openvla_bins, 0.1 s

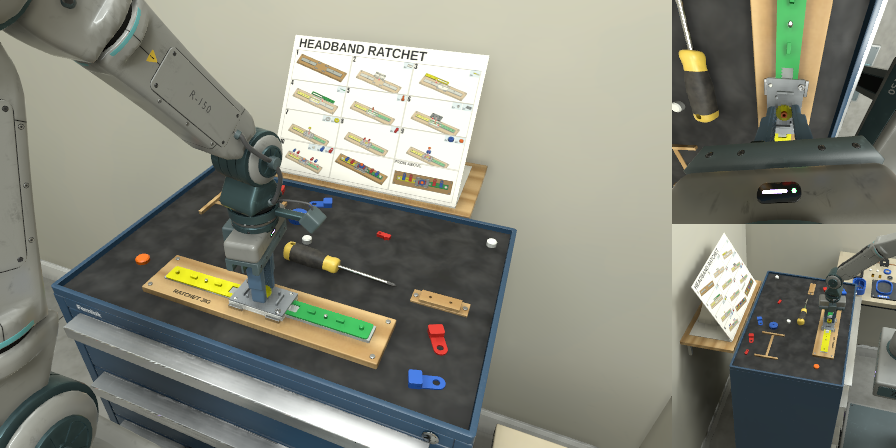R -110 95 732, 0 82 57, -25 55 -79, 22. Base. Camera 538, 0 -82 -57

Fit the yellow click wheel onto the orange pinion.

128 129 129 128 128 128 0 128 128 128
